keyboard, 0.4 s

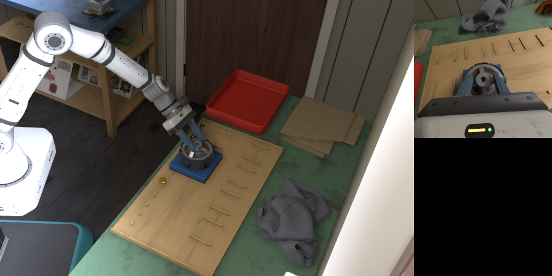R 19 1072 1128, 63 67 -39, -53 1 -85, 46. Base. Camera 1188, 3 68 73, 100 -5 0

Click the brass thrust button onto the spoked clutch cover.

> r15
